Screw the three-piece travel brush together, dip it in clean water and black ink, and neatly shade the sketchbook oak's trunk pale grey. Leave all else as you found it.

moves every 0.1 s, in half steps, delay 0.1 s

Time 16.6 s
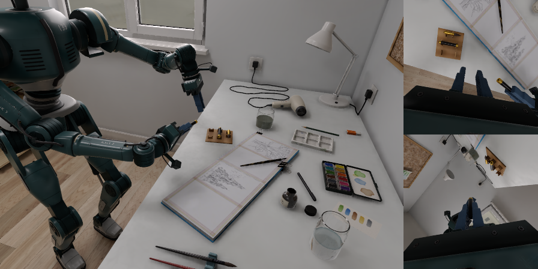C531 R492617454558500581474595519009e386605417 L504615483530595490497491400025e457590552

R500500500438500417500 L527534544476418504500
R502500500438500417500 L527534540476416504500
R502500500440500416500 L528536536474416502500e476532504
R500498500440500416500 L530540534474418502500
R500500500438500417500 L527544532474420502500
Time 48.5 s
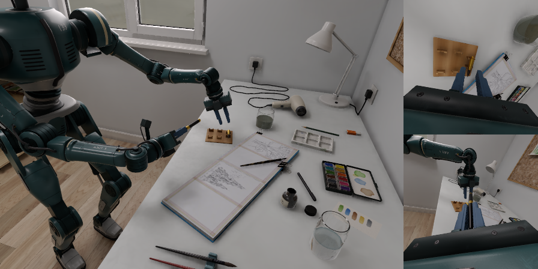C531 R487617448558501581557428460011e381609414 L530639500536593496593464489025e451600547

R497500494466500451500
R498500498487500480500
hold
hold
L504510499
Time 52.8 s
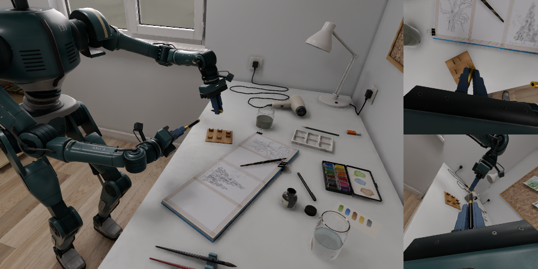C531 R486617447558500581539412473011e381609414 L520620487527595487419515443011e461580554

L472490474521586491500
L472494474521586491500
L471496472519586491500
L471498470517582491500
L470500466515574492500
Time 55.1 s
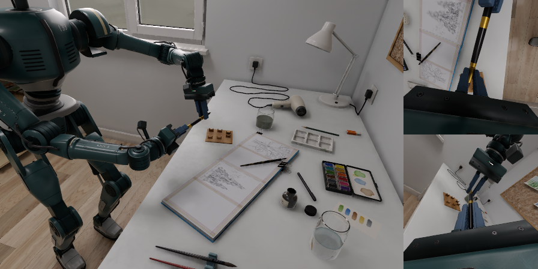C531 R489617450558500581543415470011e383608416 L505619472522596484422527556011e464578549

R500500502567500593500
R500500502568500597500
R500500502570500596500
R500500502570500596500e500500502
R500500502570500596500
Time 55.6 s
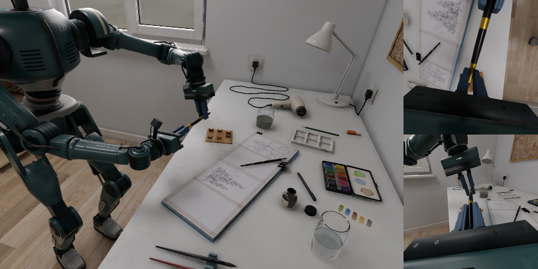C531 R489617450558500581581501442011e383607415 L505619472522596484422527556011e464578549

R500500502570500596500
R500500502570500596500
R500500502570500596500
R500498502570498596500
R500498502570498596500
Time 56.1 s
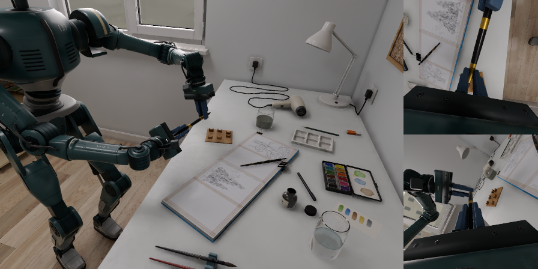C531 R489617450559500581538588472011e383607413 L505619472522596484422527557011e464578549

R501498504570500596500e500500502
R499500504570500596500
R499500504572500596500
R500498502572500596500
R500498502570498596500
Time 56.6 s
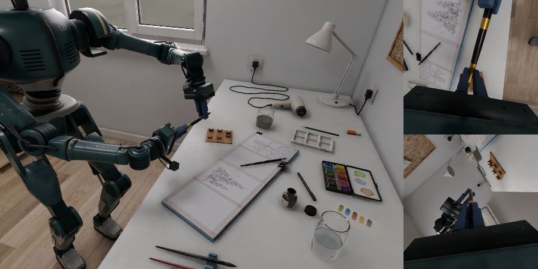C531 R489617450559500581455583532011e382607412 L505619472522596484422527557011e464578549

R500498502570498596500
R501498504572500596500
R500498502572500596500
R500498502570500596500e502498498
R500496502570500596500
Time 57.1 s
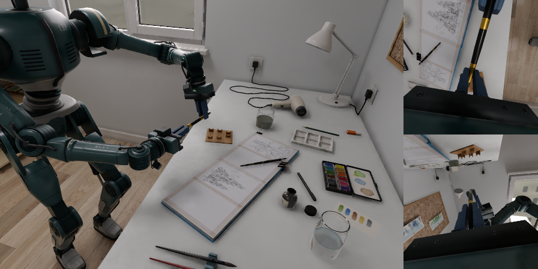C531 R489617450558501581419491558011e383606410 L505619472522596484422527556011e464578549

R500498502572500596500
R500498502571500594500
R502498502570500594500
R500498502567500589500
R500498502544500558500
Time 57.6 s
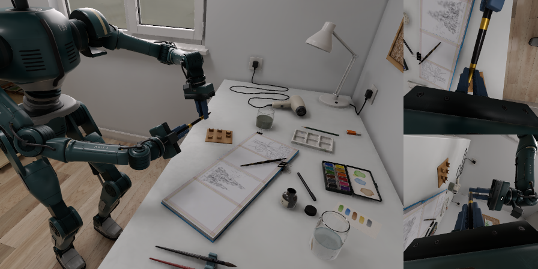C531 R489617450558501581468408524011e383605408 L506619472522596484422527556011e464578549

hold
R502498502503500504500
hold
hold
R500500502471500458510
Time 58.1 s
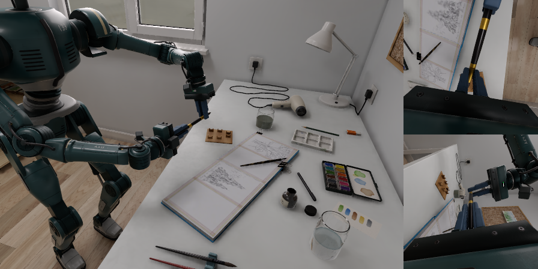C531 R489617450558501581486402512011e383605407 L506619472522596484422527556011e464578549

R500500502443500420509
R500500500430500402500
R500500498428500400500
R500502500428500400500e501506516
R500500500428500400500
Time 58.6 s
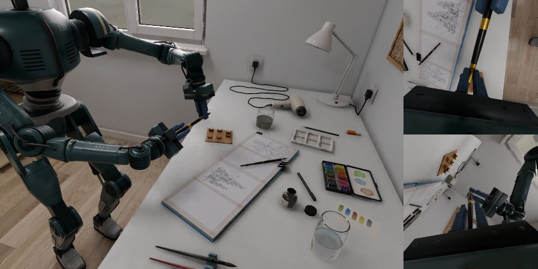C531 R489617451558500581424463554020e383606410 L505619472522596484422527556011e464578549

R500502500428500402500
R500500498428500402500
R500500500428500402500
R500500500428500400500
R500500500430500400500
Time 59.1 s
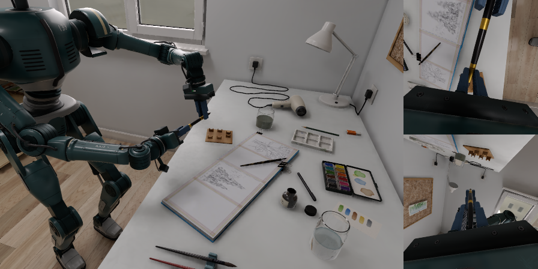C531 R489617451558501581439566543020e383606412 L505619472522596484422527556011e464578549

R500500500430500400500
R500500500428500402500
R500500500428500402500e500504512
R500500500428500400500
R500502500430500400500
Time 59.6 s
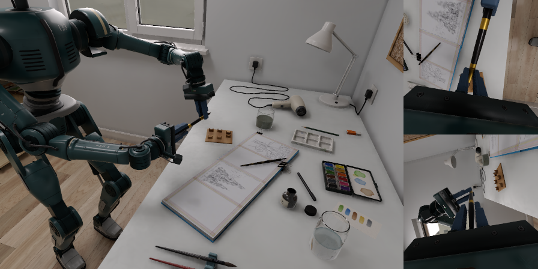C531 R489617451558501582520597485020e383607414 L505619472522596484422527556011e464578549

R502500498430500400500
R500500500428500402500
R500500500428500402500
R500502500428500400500
R500500500430500400500
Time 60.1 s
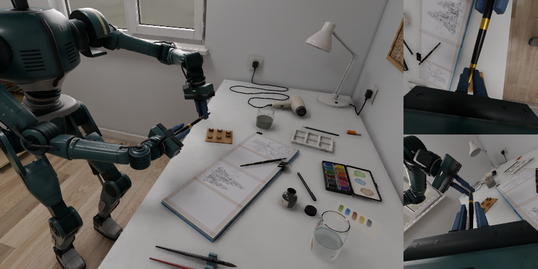C531 R489617450558501581580521443020e383607415 L505619472522596484422527556011e464578549

R500498500430500400500
R500500500428500402500
R500500500428500402500e502502510
R500500500428500400500
R500500502433500407500
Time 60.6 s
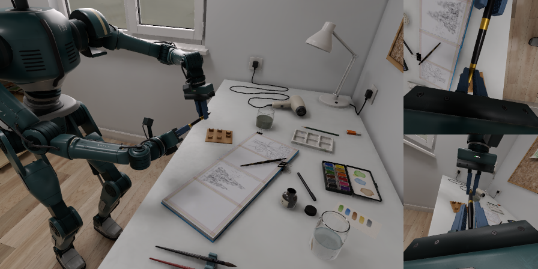C531 R489617451558500581551422464020e383608416 L505619472522596484422527556011e464578549

R500500500456500440500
R500500500
hold
hold
R500500500500500500481
hold
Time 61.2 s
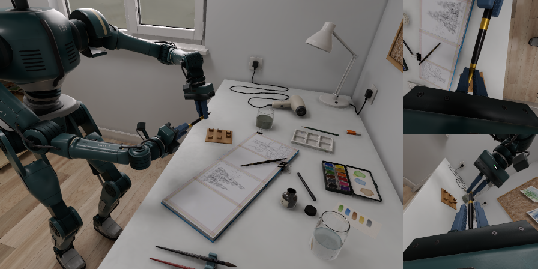C531 R489617451558501581528406481019e383608416 L505619472522596484422527556011e464578549

hold
hold
R500500500505500507500
R500500500529500540500
R500500500555500576500
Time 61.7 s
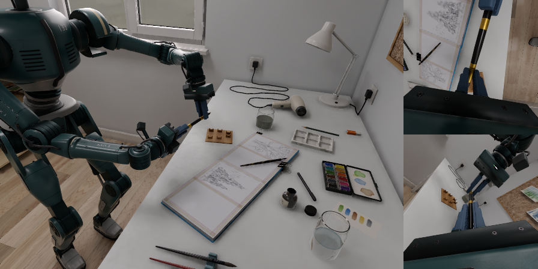C531 R489617451558501581532408478011e383608416 L505619472522596484422527556011e464578549

R500500500570500594500
R500500500572500598500
R500500500572500600500
R500500500572500600500e500500502
R500500500572500600500
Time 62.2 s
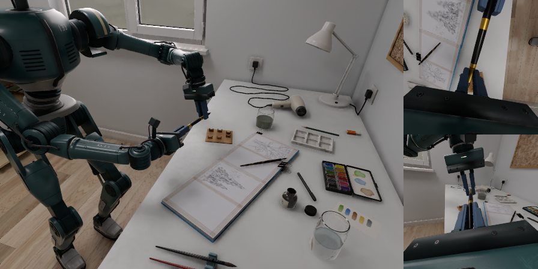C531 R489617451558501581581489442011e383607415 L505619472522596484422527556011e464578549

R500500500572500600500
R498500500572500600500
R498500500572500600500
R500500500572500598500
R500500500572498598500
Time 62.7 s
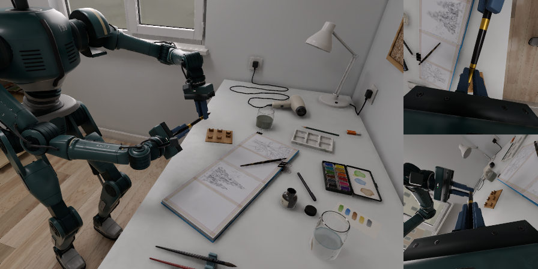C531 R489617451559501581543584468011e383607414 L505619472522596484422527556011e464578549

R500498500572498600500
R498498500572500600500e500500500
R498498502572500600500
R498500502574500598500
R500500500574500598500
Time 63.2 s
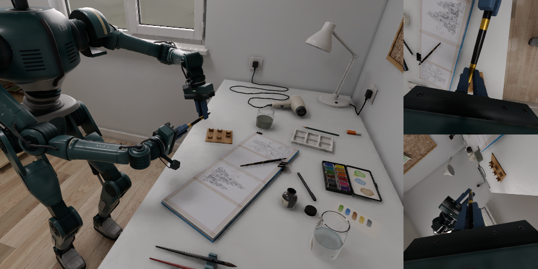C531 R489617451559501581458586529011e383607413 L505619472522596484422527556011e464578549

R500500500572498600500
R500498500572498600500
R500498500572500598500
R498498500572500598500
R500498500572500600500e499500496
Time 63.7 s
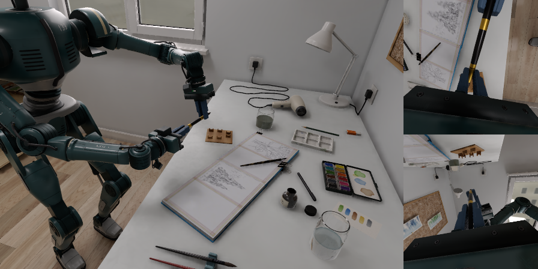C531 R489617451559501581419493558011e383606410 L505619472522596484422527556011e464578549

R500498500574500600500
R500500502574500598500
R500500500572500598500
R500498500569500592500
R500498500544500560500
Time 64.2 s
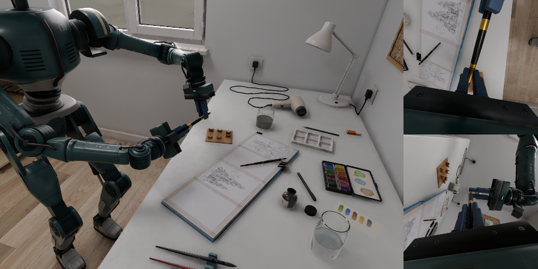C531 R489617451558501581469408523011e383605408 L505619472522596484422527556011e464578549

R500498500518500524500
hold
hold
R500500500471500458510
R500500500443500418508
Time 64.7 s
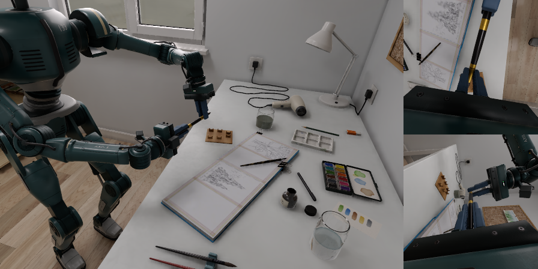C531 R489617451558501581485402512011e383605408 L505619472522596484422527556011e464578549

R500500502430500402500
R500502500428500402500
R500500500428500400500
R500500500428500400500e500504514
R498502500428500400500
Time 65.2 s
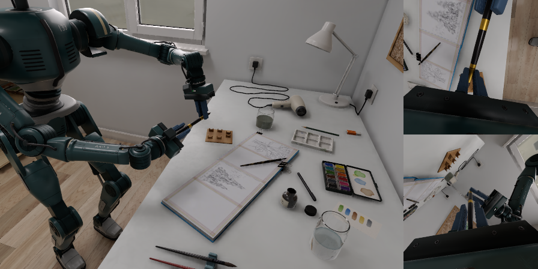C531 R489617451558500581422472556019e383606410 L505619472522596484422527556011e464578549

R500502500428500402500
R500500500428500402500
R500498500428500400500
R500500500428500400500
R500500500428500400500
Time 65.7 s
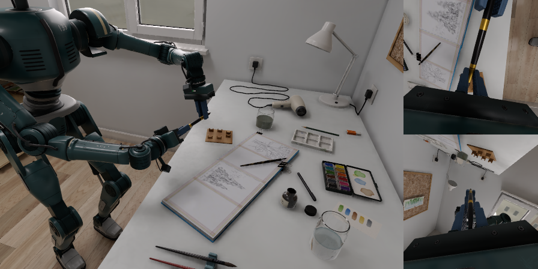C531 R489617451558500581444573539019e383606412 L505619472522596484422527556011e464578549

R500500500428500400500
R500500500428500400500e500504512
R500500500428500400500
R500500500430500400500
R500500498430500400500
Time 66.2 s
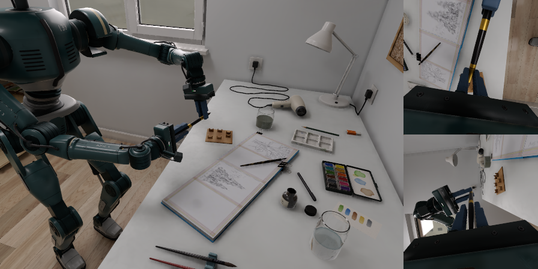C531 R489617451558501581529593479019e383607414 L505619472522596484422527556011e464578549

R500502500428500402500
R500500500428500402500
R500500500428500400500
R500500500428500400500
R500500500428500400500
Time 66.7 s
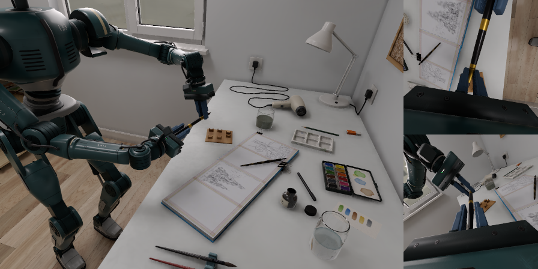C531 R489617451558501581581510442019e383607415 L505619472522596484422527556011e464578549

R500500500428500400500e502502512
R500500500428500400500
R500500502428500400500
R500500500433500407500
R500500500456500442500
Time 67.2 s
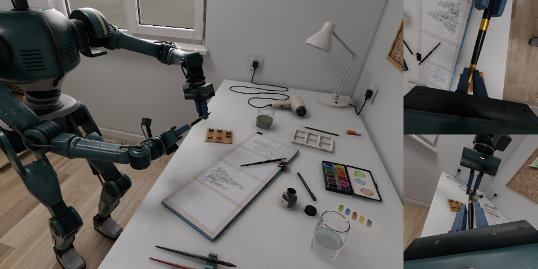C531 R489617451558501581544416469019e383608417 L505619472522596484422527556011e464578549

R500500500484500476500
hold
hold
R500500500500500502481
hold
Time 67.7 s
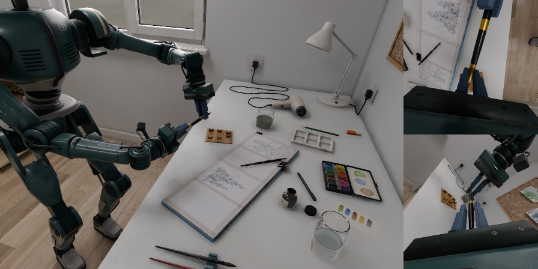C531 R489617451558500581527406480017e383608417 L505619472522596484422527556011e464578549

hold
hold
R500500498505500505500
R500500500529500540500
R500500500555500576500
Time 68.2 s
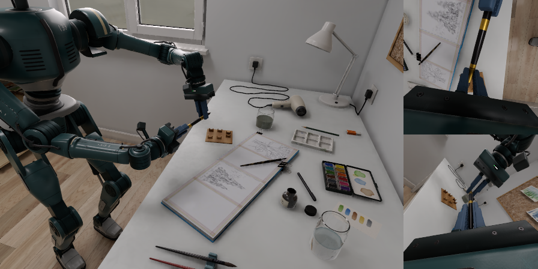C531 R489617451558500581532408477011e383607416 L505619472522596484422527556011e464578549

R500500500570500594500
R500500500572500598500
R500500500572500600500e502500500
R500500500572500600500
R500500500572500600500
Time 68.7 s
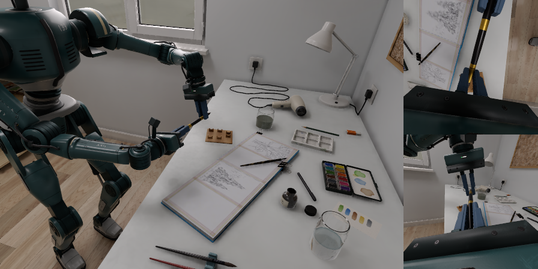C531 R489617451558500581581489442011e383607416 L505619472522596484422527556011e464578549

R500500500572500600500
R500500500572498600500
R498500500572500600500
R498500500572500600500e500500500
R498500500572500600500
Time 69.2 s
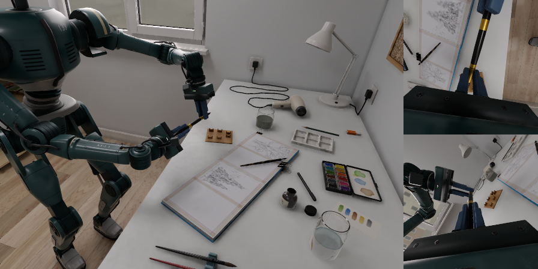C531 R489617451559501581543584468011e383607414 L505619472522596484422527556011e464578549

R500500502572498600500
R500500500572498600500
R498498500572500600500
R498498500572500600500
R498498502574500598500
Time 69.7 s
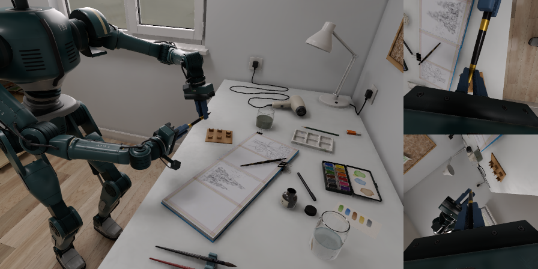C531 R489617451559501581458586529011e383606412 L505619472522596484422527556011e464578549

R500500500574500598500
R500498500572498600500e502498500
R500498500572498600500
R500498502572500600500
R500498500572500598500
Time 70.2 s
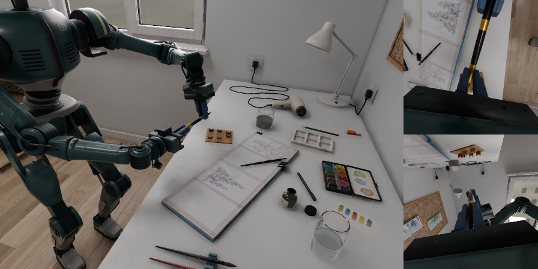C531 R489617451558501581419492558011e383606411 L505619472522596484422527556011e464578549

R500498500574500598500
R500500500574500600500
R498500500572500600500
R498498500567500593500
R500498500544500560500
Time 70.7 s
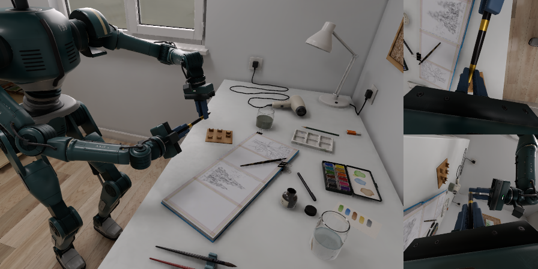C531 R489617451558501581470407523011e383605408 L505619472522596484422527556011e464578549

R500498500518500524500
hold
hold
R500500500473500460510
R500500500445498422508
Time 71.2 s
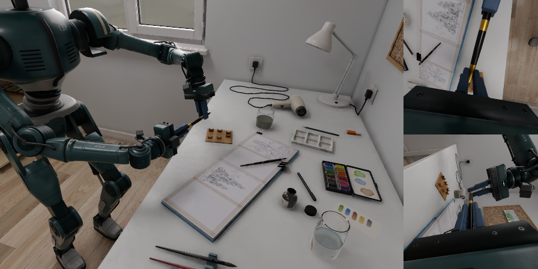C531 R489617451559501581486402512011e383605408 L505619472522596484422527556011e464578549

R500502500430500404500
R500500500430500404500
R500500500430500404500e500506514
R500500500430500404500
R500502500430500404500
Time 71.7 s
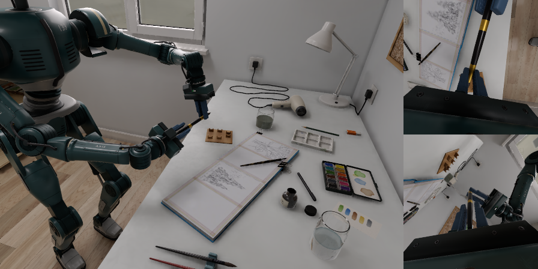C531 R489617451558500581423468555019e383606411 L505619472522596484422527556011e464578549

R500500500430500404500
R500500500430500404500
R500500500430500404500
R500500500430500402500
R500500500435500409500
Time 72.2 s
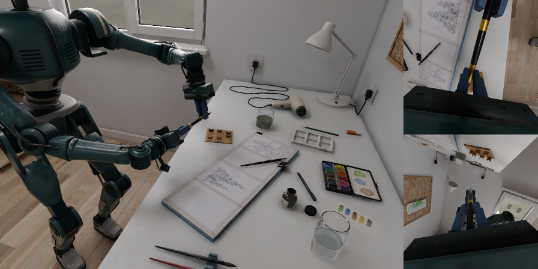C531 R489617451558500582440568542019e383606412 L505619472522596484422527556011e464578549

R500500500458502442500
R500500500482502476500
hold
hold
R500500500502500502481
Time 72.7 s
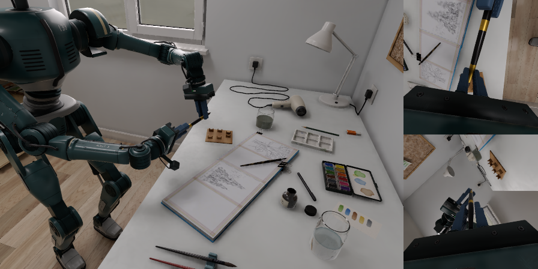C531 R489617451559501581469593522019e383607413 L505619472522596484422527556011e464578549

hold
hold
hold
R500500500503500506500
R500500500528500538500e503500504
